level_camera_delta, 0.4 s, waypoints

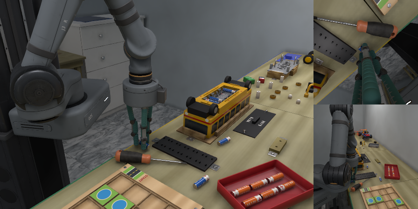R -47 437 663, -1 100 -1, -69 -1 -72, 22. Base. Camera 461, 0 42 91, 100 0 0

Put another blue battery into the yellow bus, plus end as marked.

R505460503499499500478
